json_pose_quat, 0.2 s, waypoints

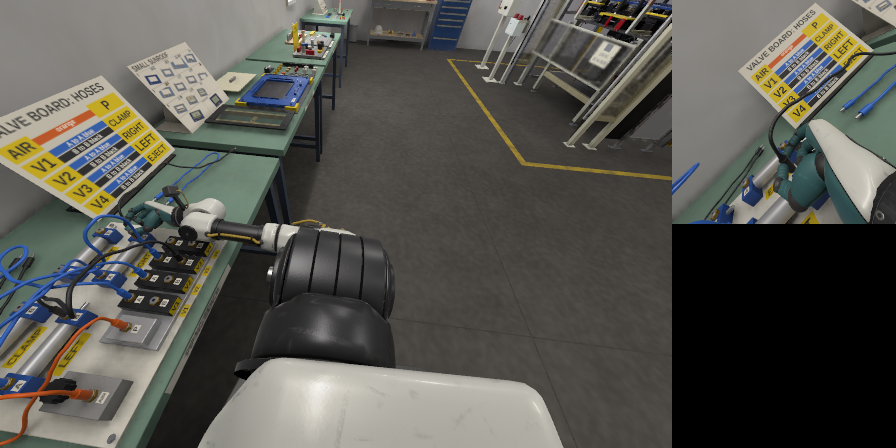R 593 -420 86, 71 67 -21, 69 -73 1, 1, tips 17 35 106, 19 57 107, 7 45 62, -10 43 56, -22 42 51. Base. Head -85 49. Camera 17 -83 577, 3 -65 -76, -100 -9 4
{"arm": {"position": [0.593, -0.420, 0.086], "rotation": [0.230, -0.721, -0.289, -0.586], "gripper": 0.001, "thumb": [0.017, 0.035, 0.106], "index": [0.019, 0.057, 0.107], "middle": [0.007, 0.045, 0.062], "ring": [-0.010, 0.043, 0.056], "little": [-0.022, 0.042, 0.051]}, "base": [0.000, 0.000, 0.000], "head": [-1.482, 0.853]}

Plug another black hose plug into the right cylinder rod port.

{"arm": {"position": [0.593, -0.420, 0.079], "rotation": [0.231, -0.722, -0.288, -0.584], "gripper": 0.000, "thumb": [0.019, 0.054, 0.094], "index": [0.023, 0.037, 0.093], "little": [-0.022, 0.042, 0.050]}}
